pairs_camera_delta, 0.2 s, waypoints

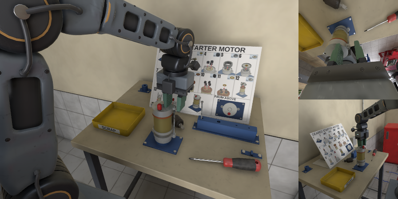R 78 12 562, 5 86 51, 82 25 -51, 33. Base. Camera 471, -6 -86 -51

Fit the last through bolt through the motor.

position x=+0 y=-18 z=-9 rotation rx=-0.1 ry=-2.1 rz=-1.3 | base forward=+0 left=+0 turn_left=+0.0
